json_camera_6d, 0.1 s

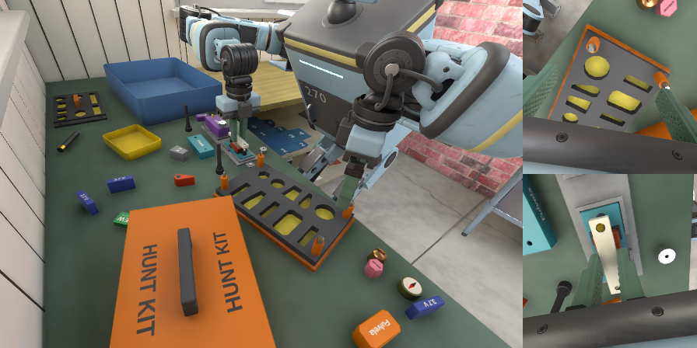R -67 -110 711, -7 78 62, 84 -30 46, 17. L 165 15 452, -6 78 62, -44 53 -72, 110. Base. Camera 419, 7 -78 -62
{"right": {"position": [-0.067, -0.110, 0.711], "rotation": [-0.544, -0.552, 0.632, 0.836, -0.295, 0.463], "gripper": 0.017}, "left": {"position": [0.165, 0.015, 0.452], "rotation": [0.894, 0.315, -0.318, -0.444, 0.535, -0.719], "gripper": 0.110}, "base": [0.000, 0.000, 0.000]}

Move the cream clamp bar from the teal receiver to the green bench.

{"right": {"position": [-0.063, -0.132, 0.707], "rotation": [-0.544, -0.553, 0.631, 0.836, -0.296, 0.462], "gripper": 0.000}, "left": {"position": [0.165, 0.015, 0.452], "rotation": [0.894, 0.315, -0.318, -0.444, 0.534, -0.719], "gripper": 0.110}, "base": [0.000, 0.000, 0.000]}
